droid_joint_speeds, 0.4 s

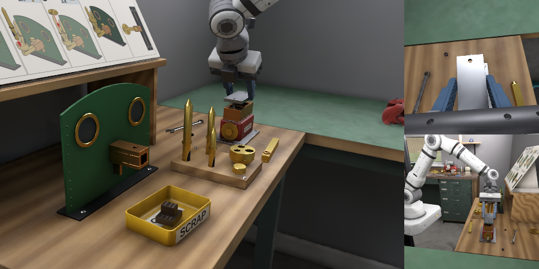R joints -6 29 97 -43 59 -69, 627 -76 936, 10 -58 -81, -99 -16 0, 46. Torso joints 406. Camera 205 720 1132, 52 -79 -33, -82 -57 6

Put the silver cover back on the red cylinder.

[0.00, 0.04, 0.02, -0.03, -0.04, 0.05, 0.68, 0.000]
